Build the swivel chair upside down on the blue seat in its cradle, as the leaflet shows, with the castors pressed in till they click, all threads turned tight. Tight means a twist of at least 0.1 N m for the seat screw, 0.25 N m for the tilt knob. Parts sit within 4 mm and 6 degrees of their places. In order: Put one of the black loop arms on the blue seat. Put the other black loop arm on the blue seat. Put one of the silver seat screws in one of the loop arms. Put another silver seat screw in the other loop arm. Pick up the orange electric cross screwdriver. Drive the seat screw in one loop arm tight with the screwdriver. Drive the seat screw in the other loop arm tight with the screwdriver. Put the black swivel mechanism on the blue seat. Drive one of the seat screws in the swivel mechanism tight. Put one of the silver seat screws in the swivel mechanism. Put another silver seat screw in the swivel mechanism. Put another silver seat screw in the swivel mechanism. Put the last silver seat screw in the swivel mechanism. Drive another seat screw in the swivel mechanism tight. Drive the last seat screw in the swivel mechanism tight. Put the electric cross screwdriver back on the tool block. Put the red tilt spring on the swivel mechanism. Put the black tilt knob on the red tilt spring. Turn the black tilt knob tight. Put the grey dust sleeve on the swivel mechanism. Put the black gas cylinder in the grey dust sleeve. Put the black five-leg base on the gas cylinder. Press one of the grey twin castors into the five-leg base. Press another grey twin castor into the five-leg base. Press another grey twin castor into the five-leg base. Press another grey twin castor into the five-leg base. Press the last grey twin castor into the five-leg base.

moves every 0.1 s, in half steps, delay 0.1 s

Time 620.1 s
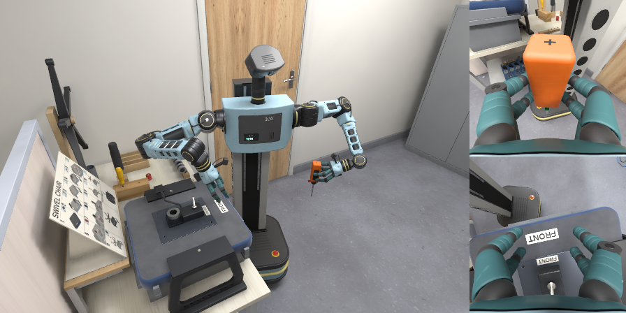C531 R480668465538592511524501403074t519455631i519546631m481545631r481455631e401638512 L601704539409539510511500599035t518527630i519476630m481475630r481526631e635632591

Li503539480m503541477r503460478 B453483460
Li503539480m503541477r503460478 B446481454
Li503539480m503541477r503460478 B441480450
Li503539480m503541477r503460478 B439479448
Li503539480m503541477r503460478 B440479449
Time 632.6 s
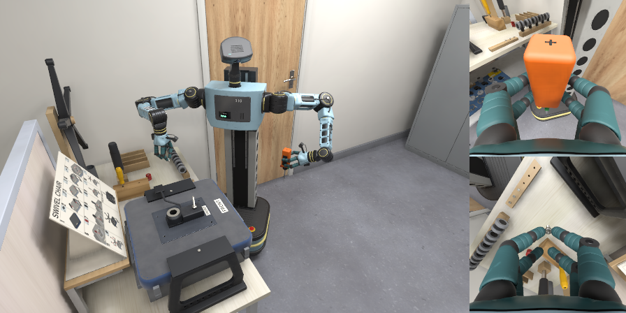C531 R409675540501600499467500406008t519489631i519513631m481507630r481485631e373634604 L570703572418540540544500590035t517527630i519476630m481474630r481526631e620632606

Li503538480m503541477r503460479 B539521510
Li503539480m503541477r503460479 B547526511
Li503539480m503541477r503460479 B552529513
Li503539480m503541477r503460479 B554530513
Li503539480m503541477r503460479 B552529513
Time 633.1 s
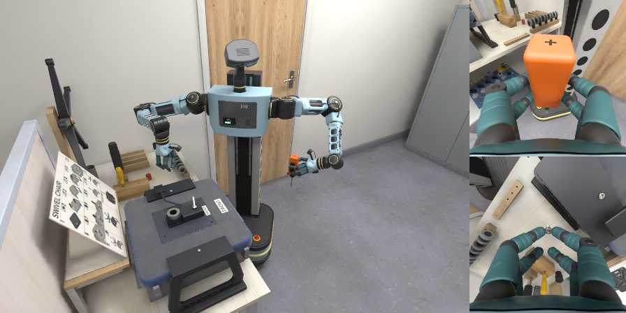C531 R420676511501600500471500404008t519489631i519513631m481507630r481485631e382634572 L580704549416540537540500592035t517527630i519476630m481474630r481526631e629632584

Lt501472489i503539480m503541477r503460479 B547526512
Li503539480m503541477r503460479 B539522510
Li503539480m503541477r503460479 B529516507
Lt500472489i503539480m503541477r503460479 B517509504
Li503539480m503541477r503460479
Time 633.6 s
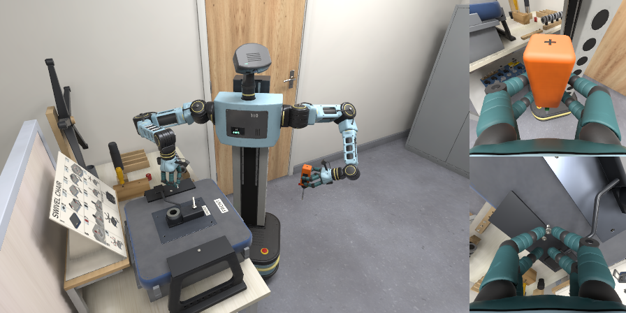C531 R431676483500600500475500403008t519489631i519513631m481507630r481485631e389633548 L589704527415539534537500593035t518527630i519476630m481475630r481526631e635632568

Li503539480m503541477r503460479
Li503539480m503541477r503460479
Li503539480m503541477r503460479
Li503539480m503541477r503460479
Li503539480m503541477r503460480
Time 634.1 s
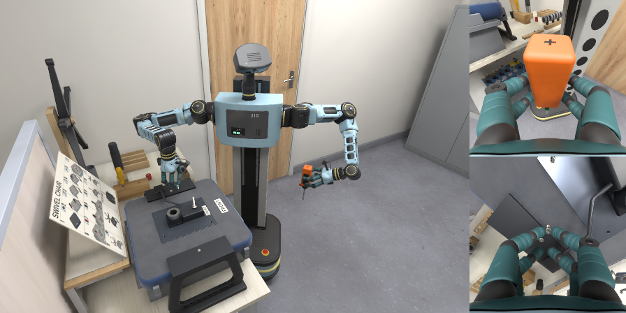C531 R431676484501600500475500403008t519489631i519513631m481507630r481485631e389634547 L589704528415540534537500593035t518527630i519476630m481475630r481526631e636632567

Li503539480m503541477r503460480
Li503539480m503541477r503460479
Li503539480m503541477r503460479
Li503539480m503541477r503460479
Li503539480m503541477r503460480
Li503539480m503541477r503460480
Li503539480m503541477r503460480
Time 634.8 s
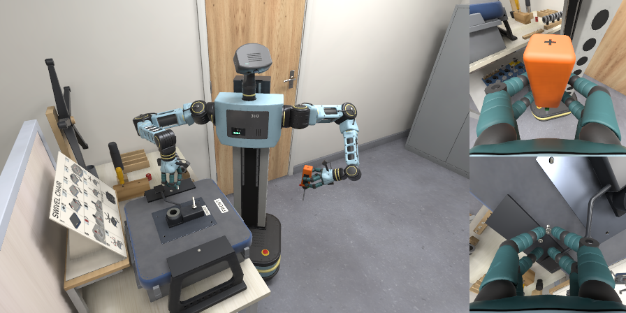C531 R431676484501600500475500403008t519489631i519513631m481507630r481485631e389634547 L589704528415540534537500593035t518527630i519476630m481475630r481526631e636632567

R493496495499502498500 Li503539480m503541477r503460480
R481488478499506498500 Li503539480m503541477r503460479
R464482456498510496500 Li503539480m503541477r503460479
R448482430498516496500 Li503539480m503541477r503460480
R439492410498518496500 Li503539480m503541477r503460480
R434508397500520500500 Li503539480m503541477r503460480
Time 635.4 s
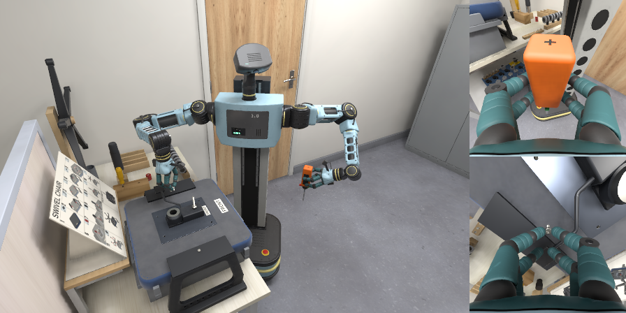C531 R423673474503600499467500406008t519489631i519513631m481507630r481485631e390636542 L589704528415540534537500593035t518527630i519476630m481475630r481526631e636632567

R438524395499520503500 Li503539480m503541477r503460480
R446536406500518504500 Li503539480m503541477r503460480
R460540426499516507500 Li503539480m503541477r503460480
R474538453499514507500 Li503539480m503541477r503460480
R484532475 Li503539480m503541477r503460480
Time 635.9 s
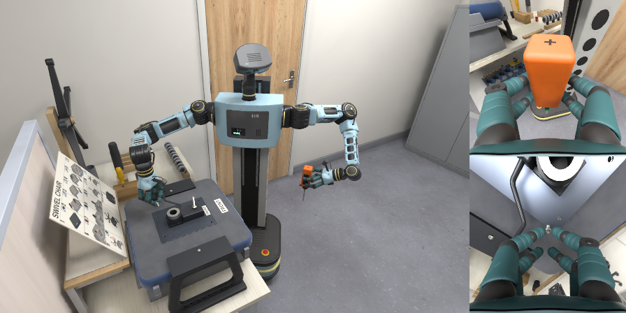C531 R414679457502600501457502410008t519489631i519513631m481507630r481485631e396640529 L589704528415540534537500593035t518527630i519476630m481475630r481526631e636632567

R492520490497506504500 Li503539480m503541477r503460480
Li503539480m503541477r503460480
Li503539480m503541477r503460480
Li503539480m503541477r503460480
Li503539480m503541477r503460480
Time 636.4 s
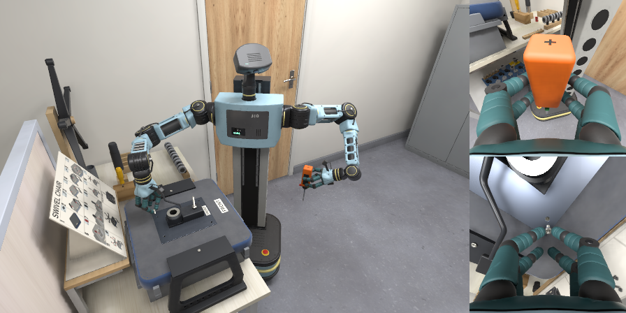C531 R412682455500600500453500412008t519489631i519513631m481507630r481485631e397641528 L589704528415540534537500593035t518527630i519476630m481475630r481526631e636632567

Li503539480m503541477r503460480
Li503539480m503541477r503460480
Li503539480m503541477r503460480
Li503539480m503541477r503460480
Li503539480m503541477r503460480
Li503539480m503541477r503460480
Li503539480m503541477r503460480
Li503539480m503541477r503460480
Li503539480m503541477r503460480
Li503539480m503541477r503460480
Li503539480m503541477r503460480
R504502500 Li503539480m503541477r503460480
R508506498 Li503539480m503541477r503460480
R511508499 Li503539480m503541477r503460480
R511510499 Li503539480m503541477r503460480
R509510500 Li503539480m503541477r503460480
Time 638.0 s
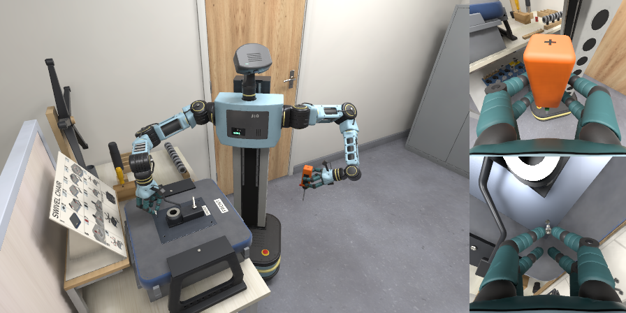C531 R414683454500600500453500412008t519489631i519513631m481507630r481485631e397642528 L589704528415540534537500593035t518527630i519476630m481475630r481526631e636632567

R504508500 Li503539480m503541477r503460480
R503508501 Li503539480m503541477r503460480
R501508502 Li503539480m503541477r503460480
R501508502 Li503539480m503541477r503460480
R499508503 Li503539480m503541477r503460480
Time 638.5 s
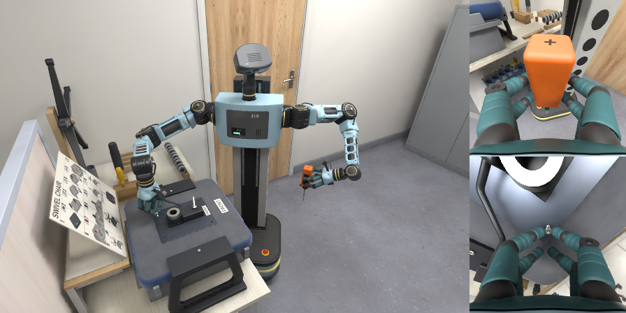C531 R415685454500600500453500412008t519489631i519513631m481507630r481485631e398642528 L589704528415540534537500593035t518527630i519476630m481475630r481526631e636632567

R499508503 Li503539480m503541477r503460480
R498508501 Li503539480m503541477r503460480
R498508501 Li503539480m503541477r503460480
R501508502 Li503539480m503541477r503460480
Li503539480m503541477r503460480
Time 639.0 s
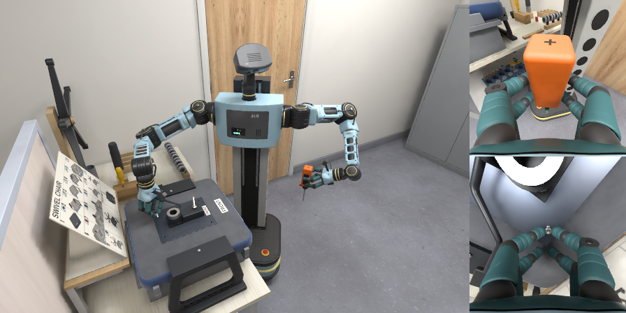C531 R415687454500600500453500412008t519489631i519513631m481507630r481485631e398643528 L589704528415540534537500593035t518527630i519476630m481475630r481526631e636632567

R499502503 Li503539479m503541476r503460479
Li503539479m503541476r503460479
Li503539480m503541477r503460480
Li503539480m503541477r503460480
Li503539480m503541477r503460480
Li503539479m503541476r503460479
Li503539479m503541476r503460479
Li503539480m503541477r503460480
Li503539480m503541477r503460480
Li503539480m503541477r503460480
Li503539479m503541476r503460479
Rt500501500i500498500 Li503539479m503541476r503460479
Rt500501500i500499500 Li503539480m503541477r503460480
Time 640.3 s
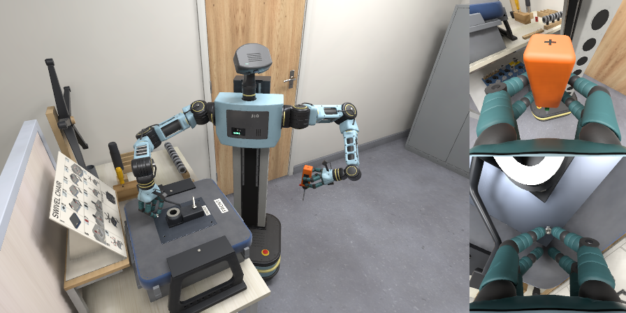C531 R415688454500600500453500412008t519489631i519513631m481507630r481485631e398643528 L589704528415540534537500593035t518527630i519476630m481475630r481526631e636632567

Rt500498500i500502500m500502500r500498500 Li503539480m503541477r503460480
Rt500496500i500504500m500505500r500495500 Li503539480m503541477r503460480
Rt500493499i500506499m500509500r500495500 Li503539479m503541476r503460479
Rt500494500i500504500m500508501r500499501 Li503539479m503541476r503460479
Rt500497500i500502500m500506501r500501500 Li503539480m503541477r503460480
